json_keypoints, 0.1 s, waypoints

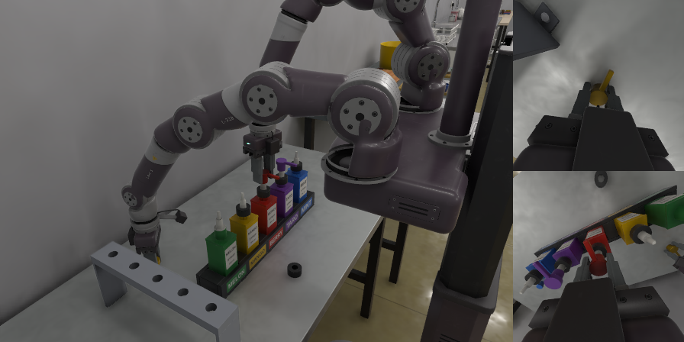R 361 41 217, 0 0 -100, 23 97 1, 30. L 546 298 18, 0 0 -100, 64 -77 0, 30. Base. Camera -121 768 688, 50 -73 -46, -83 -56 -3
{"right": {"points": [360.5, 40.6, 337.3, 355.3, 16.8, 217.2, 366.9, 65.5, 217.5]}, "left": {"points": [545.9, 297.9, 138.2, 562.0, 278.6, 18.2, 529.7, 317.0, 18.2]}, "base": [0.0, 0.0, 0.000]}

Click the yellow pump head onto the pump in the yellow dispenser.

{"right": {"points": [360.7, 40.8, 336.1, 358.5, 31.2, 216.0, 363.4, 51.0, 216.1]}, "left": {"points": [545.3, 297.2, 142.8, 552.5, 289.9, 22.8, 539.3, 305.5, 22.8]}}
